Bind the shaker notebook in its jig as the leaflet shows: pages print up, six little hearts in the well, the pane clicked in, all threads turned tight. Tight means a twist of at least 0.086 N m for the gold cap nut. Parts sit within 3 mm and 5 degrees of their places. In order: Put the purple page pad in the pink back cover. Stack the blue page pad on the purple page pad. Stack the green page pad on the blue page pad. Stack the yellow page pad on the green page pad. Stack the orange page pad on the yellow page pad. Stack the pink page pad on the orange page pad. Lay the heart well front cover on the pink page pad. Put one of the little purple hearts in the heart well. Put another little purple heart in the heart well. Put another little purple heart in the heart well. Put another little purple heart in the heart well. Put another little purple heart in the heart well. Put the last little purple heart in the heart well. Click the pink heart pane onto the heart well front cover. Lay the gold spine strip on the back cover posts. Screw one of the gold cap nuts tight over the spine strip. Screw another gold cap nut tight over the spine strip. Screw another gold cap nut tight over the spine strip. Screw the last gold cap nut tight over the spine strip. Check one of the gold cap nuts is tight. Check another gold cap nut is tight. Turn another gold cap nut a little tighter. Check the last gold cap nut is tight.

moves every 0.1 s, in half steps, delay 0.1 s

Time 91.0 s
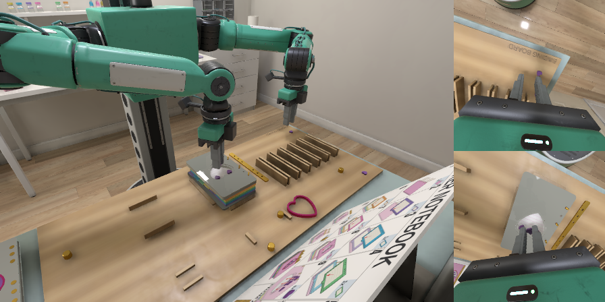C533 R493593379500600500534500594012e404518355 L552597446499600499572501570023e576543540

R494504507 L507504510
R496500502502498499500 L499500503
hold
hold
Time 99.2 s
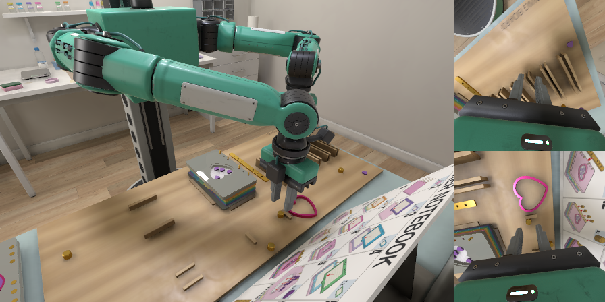C533 R529599350500600500560500420027e439527372 L551596425500600499599500487023e576544516

L576512560
L558512548
L535510528
L515506513500502500500
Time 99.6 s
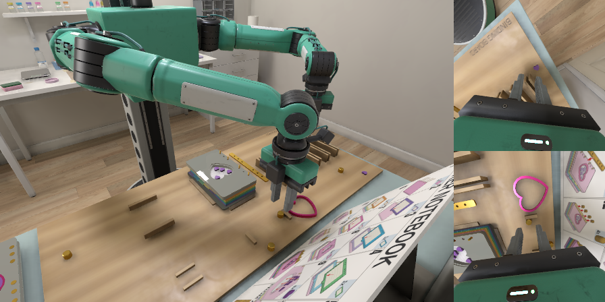C533 R529599350500600500560500420027e439527372 L567598437500600500599500486023e577543532

hold
L498498501
hold
hold
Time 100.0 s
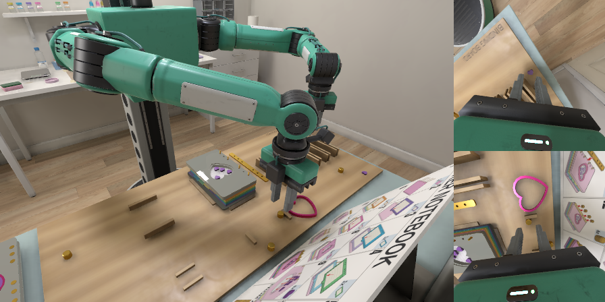C533 R529599350500600500560500420027e439526372 L570600439499600499599501485023e576543534

R487490500 L498504501501498497500
R471484500 L500512500
R441478496 L499522498500496500500
R414478496 L497528499500496500500
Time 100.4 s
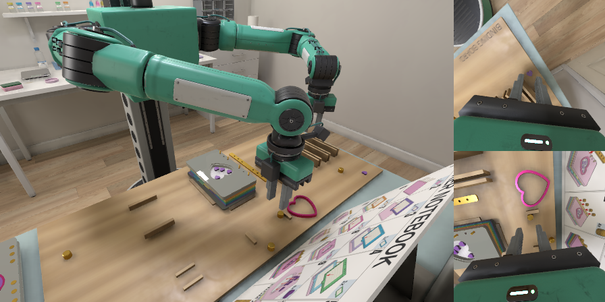C533 R525597350500600500561500420027e436525369 L571602439500600500599500486023e576543534

R396478493 L497528499
R384480492e396468456 L498524501
R381480491e393470464 L499516503
R382482493e394476472 L498508501
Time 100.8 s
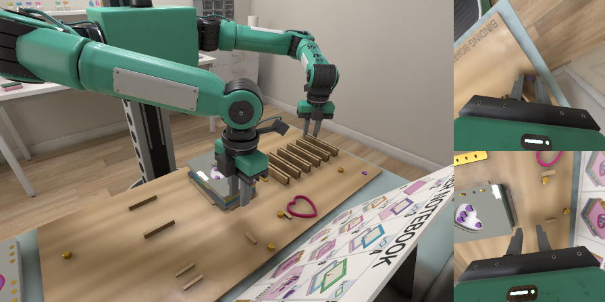C533 R505594348500600499560499420027e414517359 L571608439500600500599500488023e576546533

R380484494
R382482493 L498502501502500499477
R382482493
R384484492
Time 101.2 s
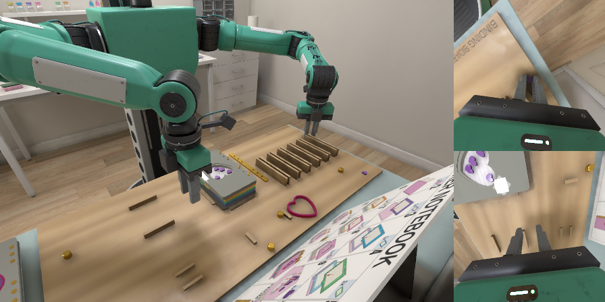C533 R476589346501600499560499420027e388512353 L570609439500600501599500488012e576546533

R388484492
R398484494e408496510 L500500500
R423488496 L500488500
R453492498 L497470497499504498500
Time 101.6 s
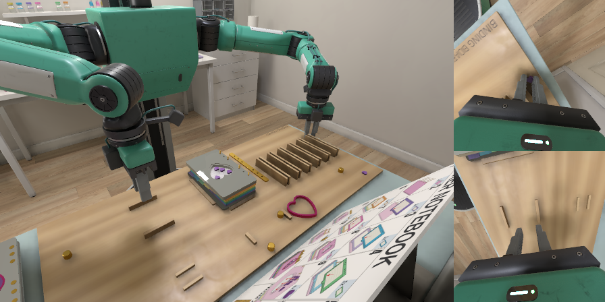C533 R456586345501600499560499420027e364511354 L570609439500600501599500488012e576546533

R478496499 L484454490498518501500
L466448478500534500500e503478474
R498498501 L445460462500556500500
L429476447500576500500
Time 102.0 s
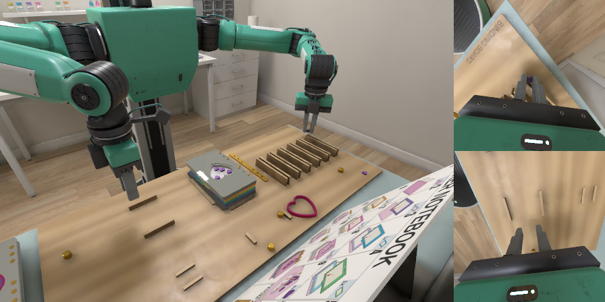C533 R449585344500600499560499420027e358511355 L566599435501600500595499469012e577543530

L421484439500586500500
R498498501 L419486438500588500500
L418486441500586500500e490494416
L418486441498586501500
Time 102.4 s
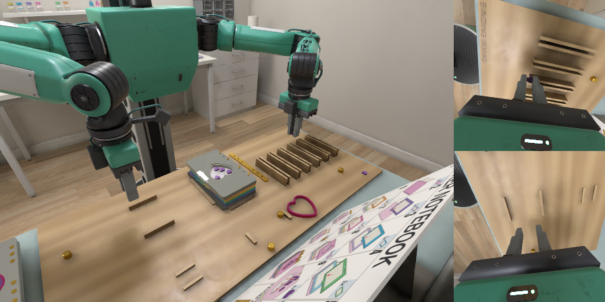C533 R449585344500600500560500420027e358511355 L548596422501600500556500417012e576543515

L417486439498590501500
L420488442501588502500
L419488440500588500500
L418486441500588500500
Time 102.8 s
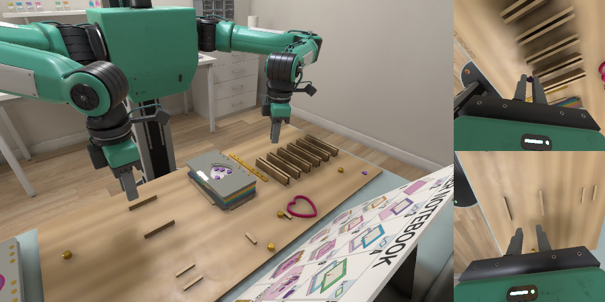C533 R449585344500600500560500420027e358511355 L530594409500600500491500400012e572542496

L418486441500588500500e463488416
L420488442498588501500
L420490442498588501500
L420492442498588501500
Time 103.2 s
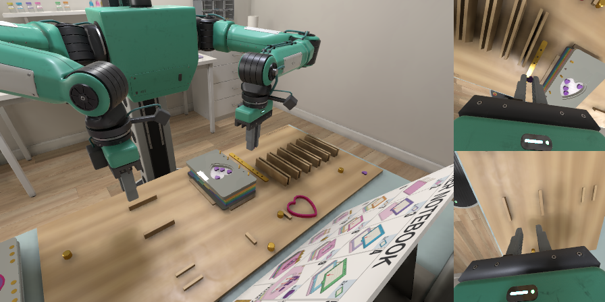C533 R449585344500600500560500420027e358510355 L512591395500600500430500428012e564540477

L418494441498590501500
L420498442500586500500
L432504452499574498500
L446510463497560499500e454502453
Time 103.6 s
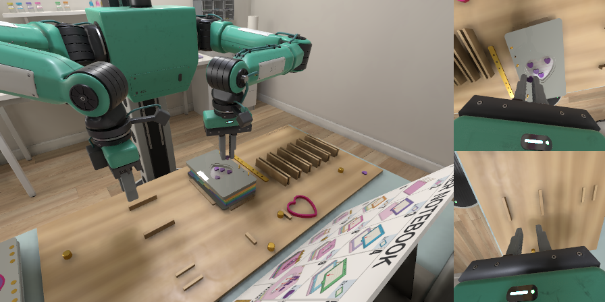C533 R449585344500600500560500420027e358510355 L495591382500600501401500486012e552540460

L470514479498536501500e472504473
L489512494498516501500e489508490
L498506501e497508497
L501500502e500500500
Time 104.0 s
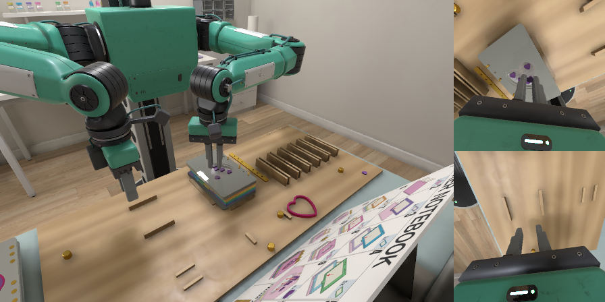C533 R449585344500600500560500420027e358511355 L489594378500600500401500510012e545540453

hold
hold
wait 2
R502498504 L502498504
R503498505 L503498505
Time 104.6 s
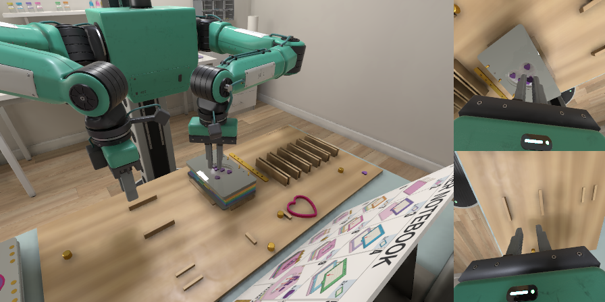C533 R449585344500600500560500420027e358511355 L489594378500600500401500510012e545540453

hold
L502498504
hold
hold
L501502502
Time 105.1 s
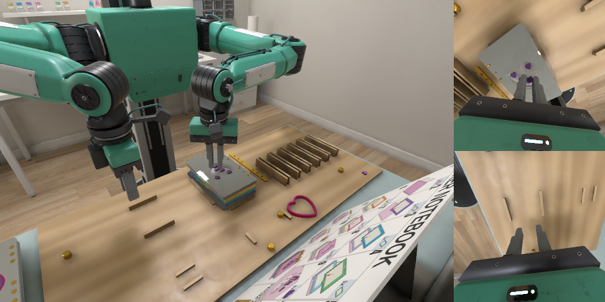C533 R449585344500600500560500420027e358511355 L489594378500600500400500510012e546540454

L500506504
L500512504
L502514504
L500510504
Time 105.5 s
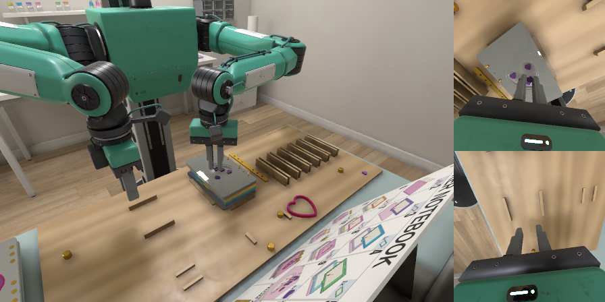C533 R449585344500600500560500420027e358511355 L489596378500600500400500510012e546541454

L500506504
hold
L501500502503500501510
L499498503501500502507
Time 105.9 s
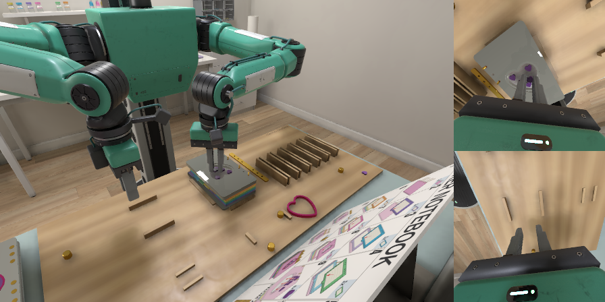C533 R449585344500600500560500420027e358511355 L489597379500600500400500510012e546542454

L499498503500500500500
hold
L501496502
L503486503500498500500
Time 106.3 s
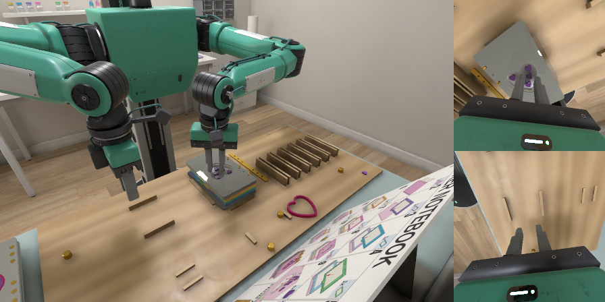C533 R449585344500600500560500420027e358511355 L489597379500600501400500510019e545542454

L511474504500496500500
L531466505498488501500
L556466507498478501504
L585478511500468500500
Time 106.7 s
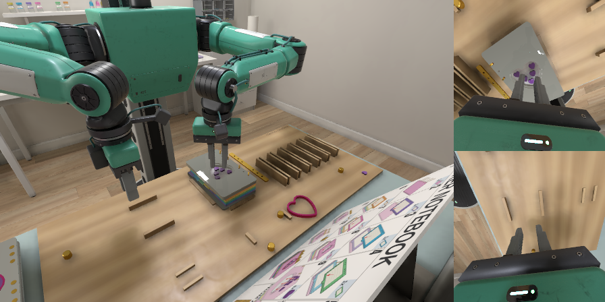C533 R449585344500600500560500420027e358511355 L492593379500600501400500505019e547540455

L603492514500460500500e541492545
L611498512500456500500
L611500512500456500500
L610504513500458500500
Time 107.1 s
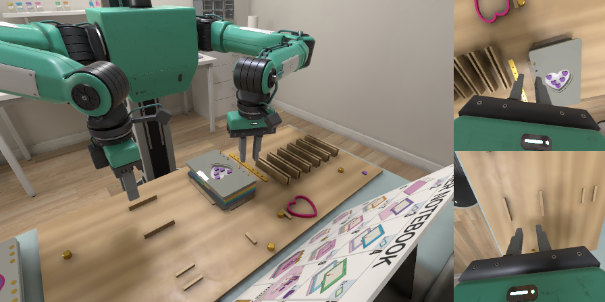C533 R450585344500600500560500420027e358511355 L514590381499600500403499476023e556538465

L612504514500456500500
L612508514500456500500
L610510513499458498500e518500529
L611512512501456497500e513496523
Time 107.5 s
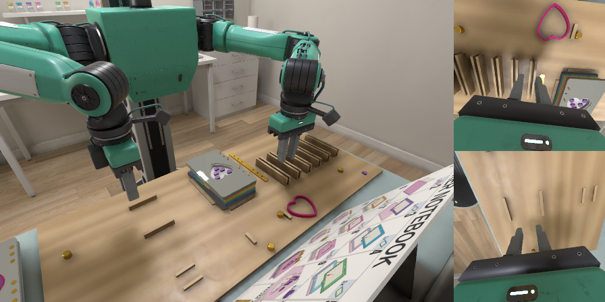C533 R449585344500600500560500420027e358511355 L535591382499600500414499449023e562540474

L611512512502456499500
L610514513500458500500
L608512514499458498500
L610512513499456498500
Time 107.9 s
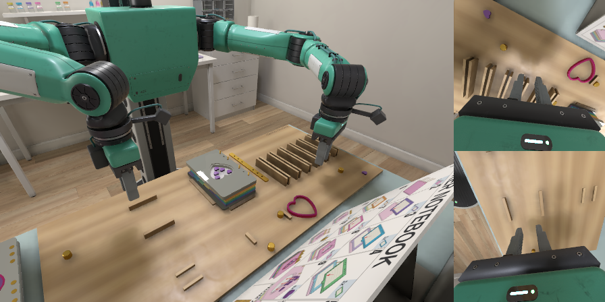C533 R449585344500600500560500420027e358510355 L560594384499600501436500423023e565540479

L609514511499456498500
L598516512499462498500
L584516510500466500500e485498472
L556512507500476500500e485500472
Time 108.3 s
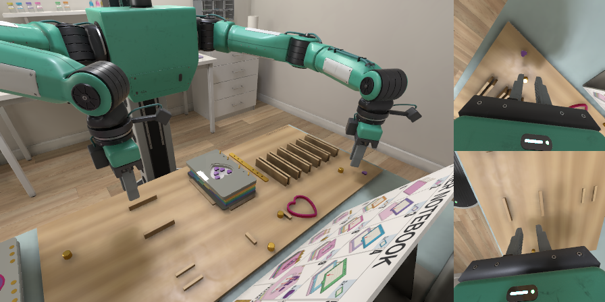C533 R450585344500600500560500420027e358510355 L588598387499600500467499406023e565542479

L529506504501488497500e487502482
L508504503
L501500502499500498500
L499498503
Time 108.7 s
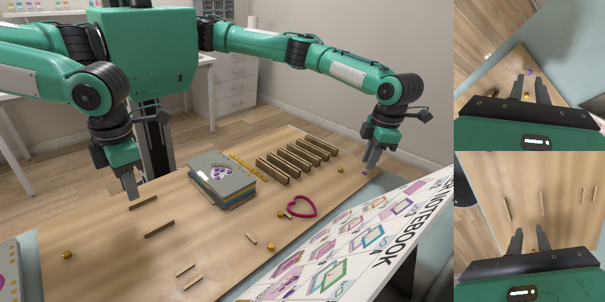C533 R450585344500600500560500420027e358511355 L596600387499600500479500402023e563541476

hold
hold
hold
L496498502
L496498500
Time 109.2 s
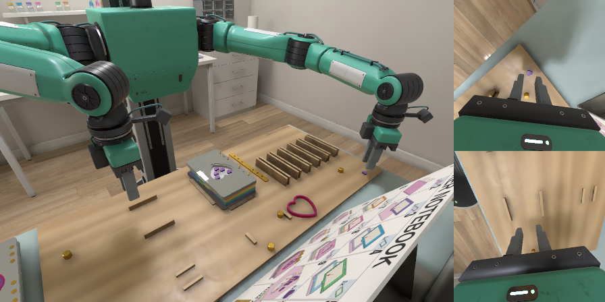C533 R450585344500600500560500420027e358511355 L596600387500600500479500402023e563541476

hold
hold
hold
L499506503
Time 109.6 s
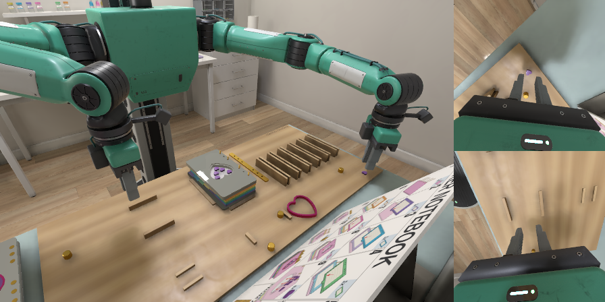C533 R450585344500600500560500420027e358511355 L596600387500600500479500402023e563541476

L502518504500502500500
L502528504500504500500
L502532504500504500500
L499524503
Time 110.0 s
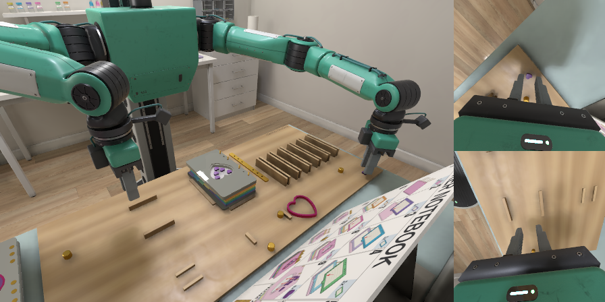C533 R450585344500600500560500420027e358511355 L596605387500600500477500403023e562543475

L497514503
hold
L499500503500500500477
hold
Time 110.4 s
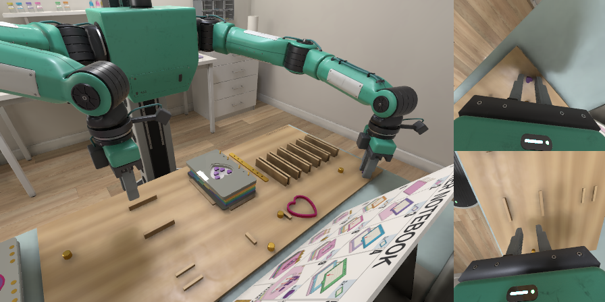C533 R450585344500600500560500420027e358511355 L596608387500600500476500403023e562545475

hold
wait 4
L495488503500498500500
L487476501500494500500
L463464497499482498500
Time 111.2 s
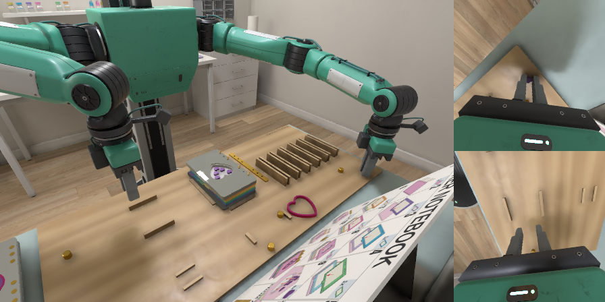C533 R450585344500600500560500420027e358511355 L596607387500600500477500403012e562545475

L437460496500470500500
L411464493500458500500
L396474489500450500500e502492504
L389478490500448500500e498492496
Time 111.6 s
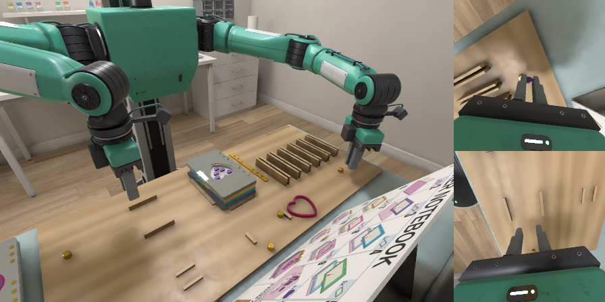C533 R450585344500600500560500420027e358511355 L580599385501600499503499400012e565543479

L388478490501446502500e493496485
L387480489501446502500e488500479
L387480489501448502500e485498472
L387480489500446500500
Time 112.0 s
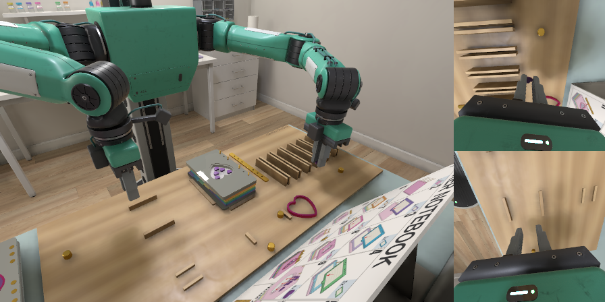C533 R450585344500600500560500420027e358510355 L555595383500600500543500410012e564541478

L388480490500446500500
L388480490501446502500
L389480490499446503500
L387484489498446501500e468498455
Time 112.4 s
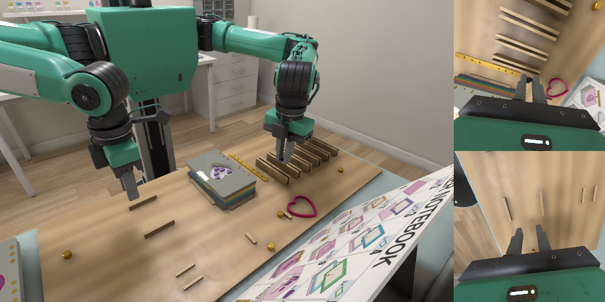C533 R449585344500600500560500420027e358510355 L530591381500600500576500435012e560541471

L388488490500448500500e465494452
L388492490501446502500
L394498490501448502500
L413506492500458500500
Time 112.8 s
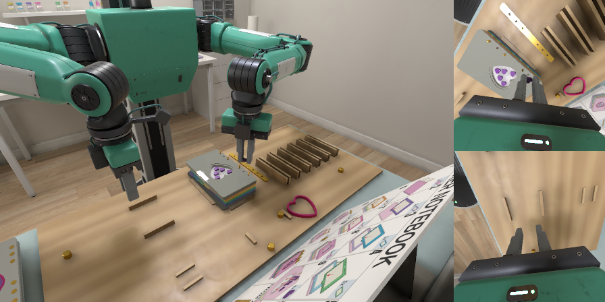C533 R449585344500600500560500420027e358511355 L505590378500600500596500471012e553541461

L437516496498470501500
L464518499499482503500
L487516501
L497508503500498500500
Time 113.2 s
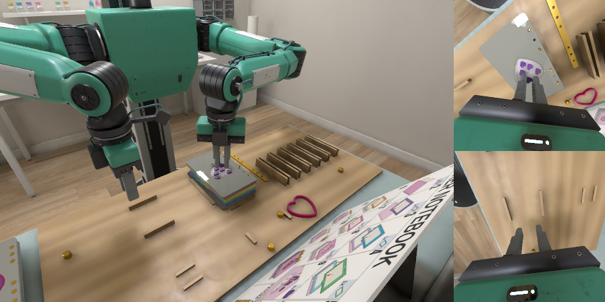C533 R449585344500600500560500420027e358511355 L493593377500600500599500490012e546544455

hold
hold
L501498502
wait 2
L502498504
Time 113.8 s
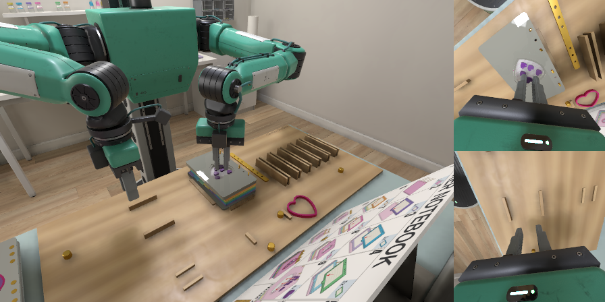C533 R449585344500600500560500420027e358511355 L493594377500600500600500490012e546544455

hold
L502498504
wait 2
L502502504
L502506504
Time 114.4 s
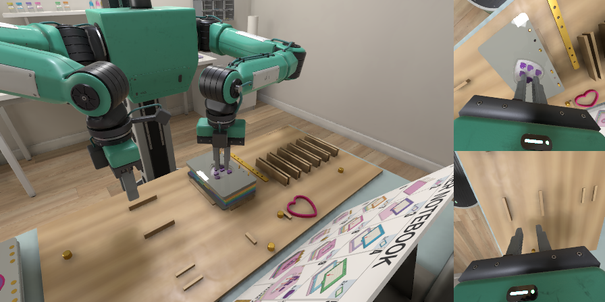C533 R449585344500600500560500420027e358511355 L493594377500600500600500490012e546544455

L499510503
L499512503
L499510503
L502506504
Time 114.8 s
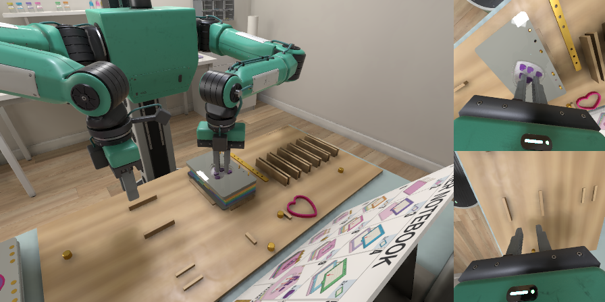C533 R449585344500600500560500420027e358511355 L493597377500600500600500490012e546546455

hold
L501500502499500498510
L499498503499500498507
hold
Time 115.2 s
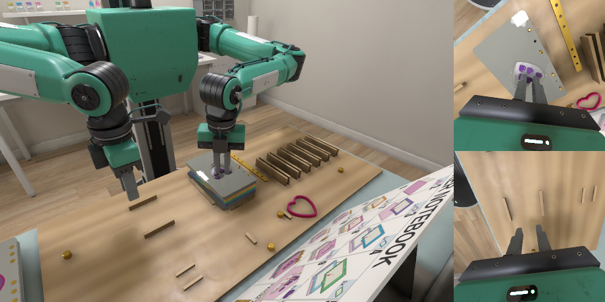C533 R449585344500600500560500420027e358511355 L493598377501600500600499490012e546546455

hold
hold
hold
L501496502
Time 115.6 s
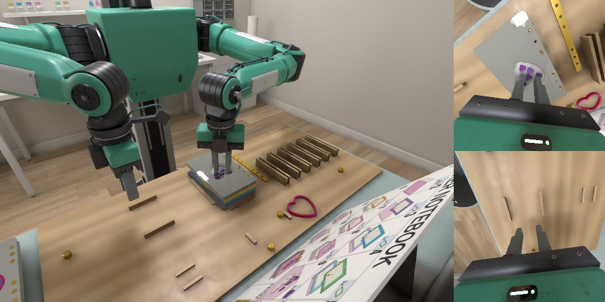C533 R449585344500600500560500420027e358511355 L493597377501600500600499490019e546546455

L503484501
L506472499498506501500
L525464493498522501500
L547462483500540500500
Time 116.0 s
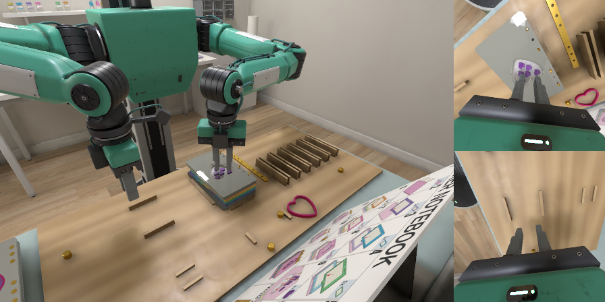C533 R449585344500600500560500420027e358511355 L494594377500600499599500486019e547545455

L572474471500560500500e505474502
L592490462500576500540e503480501
L600500458500582500540e497492497
L598504459500586500540e489496490
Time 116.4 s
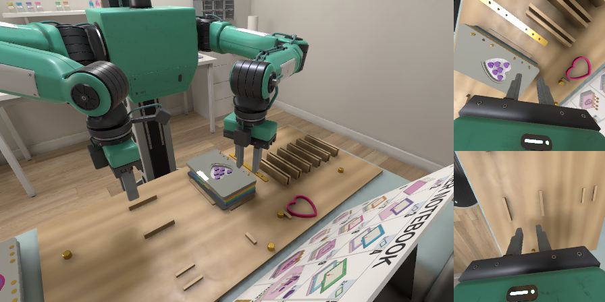C533 R450585344500600500560500420027e358511355 L512589369500600500581500441043e548540456

L598514459500588500527e483496482
L596522460498584501500
L589528463497578499500
L574532470497568499500
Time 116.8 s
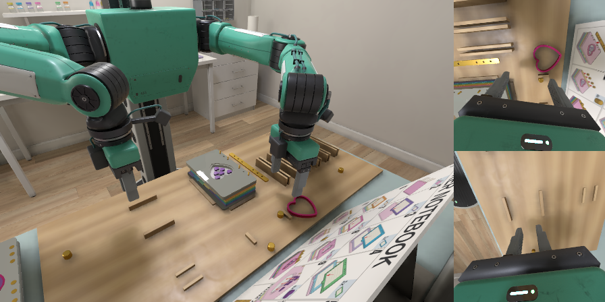C533 R449586344500600500560500420027e358511355 L531592360499600501536501407080e545539453

L547528483499546498500
L526518490499526498500
L509506496497510499500
hold
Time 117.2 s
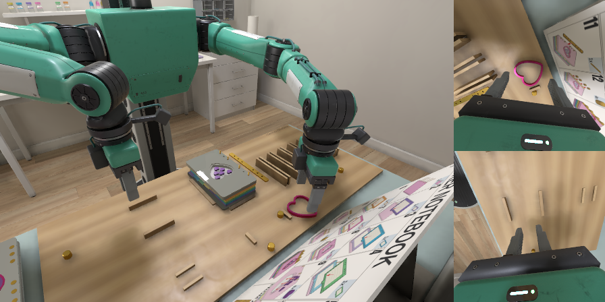C533 R449585344500600500560500420027e358511355 L543598354499600501499501400080e540541449

hold
hold
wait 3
L497498503
hold
